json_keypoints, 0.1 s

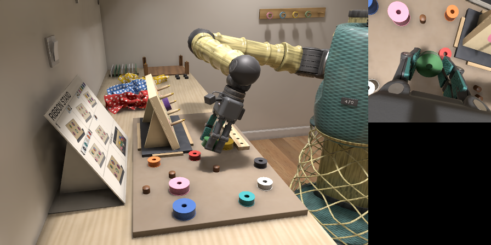R 821 -230 877, 31 -25 -92, -64 -76 -1, 53. Base. Camera 1474 234 1262, -70 -61 -37, -65 76 -2
{"arm": {"points": [784.2, -200.2, 987.0, 844.6, -202.5, 877.1, 797.5, -258.3, 876.6]}, "base": [0.0, 0.0, 0.000]}

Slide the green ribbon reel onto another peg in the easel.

{"arm": {"points": [741.3, -225.9, 987.1, 811.0, -243.7, 885.9, 770.2, -292.2, 886.1]}}
